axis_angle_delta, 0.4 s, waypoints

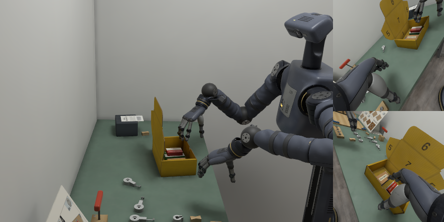R 473 -117 968, -4 18 -98, 81 59 8, 83, tips 15 1 126, 20 95 127, 4 103 126, -12 102 121, -27 100 104. L 419 255 985, -3 -13 -99, -91 42 -3, 95, tips 15 8 124, 21 -101 125, 4 -102 126, -12 -102 122, -28 -102 104. Base. Camera 646 1471 1678, -3 -94 -35, -100 1 4

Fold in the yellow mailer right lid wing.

right position: 4.1 -6.9 0.3; rotation: 0.93 0.24 -0.28 11.3; gripper: 9.4; thumb: 0.0 -0.9 -0.2; index: 0.1 0.7 -0.2; middle: 0.0 -0.1 0.0; ring: 0.0 0.0 0.0; little: 0.0 0.2 0.0
left position: 4.6 -8.4 -0.7; rotation: -0.44 0.13 0.89 16.4; gripper: 9.6; thumb: 0.0 0.0 0.1; index: 0.0 -0.1 0.0; middle: 0.0 0.0 0.0; ring: 0.0 0.0 0.0; little: 0.0 0.0 0.0
base: 0.0 0.0 0.0
